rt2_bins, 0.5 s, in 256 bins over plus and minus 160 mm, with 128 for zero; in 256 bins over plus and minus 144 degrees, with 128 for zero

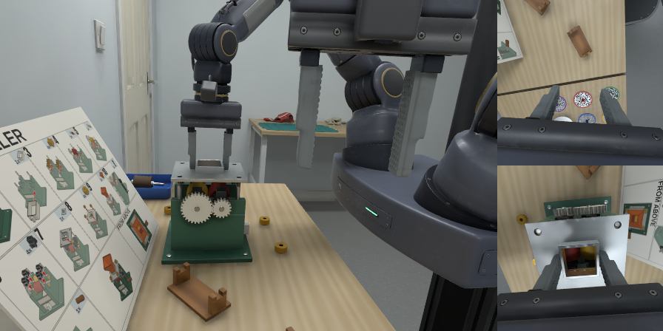R 464 -67 174, 1 0 -100, 100 -1 1, 53. L 374 331 292, 0 0 -100, -96 27 0, 60. Base. Camera 490 553 345, -16 -95 -27, -99 15 6

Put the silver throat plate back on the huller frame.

0 128 128 119 128 128 128 154 128 128 128 128 128 128 117 128 128 128
